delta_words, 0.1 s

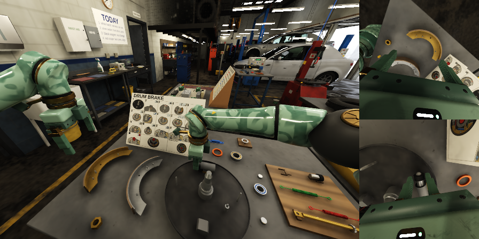R 70 403 331, 4 100 -1, 26 0 97, 32. L -330 259 316, 0 100 1, -11 -1 99, 110. Base. Head 14 31. Camera 1344, 0 51 86, 100 0 0

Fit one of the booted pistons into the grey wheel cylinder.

R left 3 away 1 tipaway 1 tipleft 2 L right 0 B500500500
